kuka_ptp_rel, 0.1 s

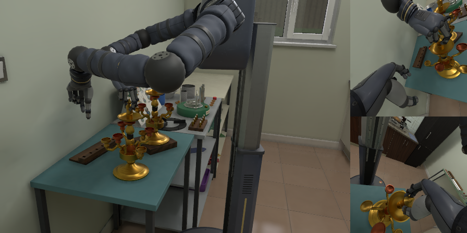R joints 69 21 -90 92 106 -69 -70, 385 23 301, -4 -1 -100, -70 72 1, 23, tips 14 28 124, 24 65 126, 6 66 125, -10 42 56, -22 42 51. L joints 51 55 -60 102 87 -59 -32, 507 193 332, 0 0 -100, -38 92 0, 58, tips 15 -10 125, 23 -83 126, 6 -83 125, -10 -40 66, -22 -39 59. Torso joints 932. Base. Camera 223 1152 656, -2 -94 -33, -100 1 3

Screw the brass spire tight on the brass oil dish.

R: PTP_REL {A1 -0.18, A2 2.79, A3 -0.79, A4 4.48, A5 -6.14, A6 6.10, A7 12.65}
R: GRIP(7.6)
R: SET_thumb({thumb_x 0.7, thumb_y 1.1, thumb_z 0.4})
R: SET_middle({middle_x 0.1, middle_y -1.0, middle_z -0.8})
L: PTP_REL {A1 0.02, A2 -0.05, A3 -0.01, A4 -0.06, A5 0.00, A6 -0.02, A7 -0.02}
L: GRIP(58.5)
